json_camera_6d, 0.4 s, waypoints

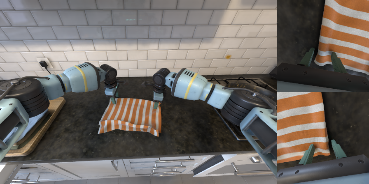R 108 72 643, -3 70 71, 13 -70 70, 53. L -148 46 668, 4 71 71, -14 70 -70, 53. Base. Head 0 42. Camera 1410, 0 -74 -67
{"right": {"position": [0.108, 0.072, 0.643], "rotation": [-0.991, -0.114, 0.071, 0.132, -0.701, 0.701], "gripper": 0.053}, "left": {"position": [-0.148, 0.046, 0.668], "rotation": [0.990, 0.072, -0.124, -0.138, 0.704, -0.697], "gripper": 0.053}, "base": [0.000, 0.000, 0.000], "head": [0.001, 0.732]}

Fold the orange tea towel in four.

{"right": {"position": [0.109, 0.062, 0.644], "rotation": [-0.991, -0.112, 0.068, 0.129, -0.761, 0.636], "gripper": 0.066}, "left": {"position": [-0.147, 0.036, 0.668], "rotation": [0.988, 0.075, -0.133, -0.143, 0.760, -0.633], "gripper": 0.066}, "base": [0.000, 0.000, 0.000], "head": [0.001, 0.731]}
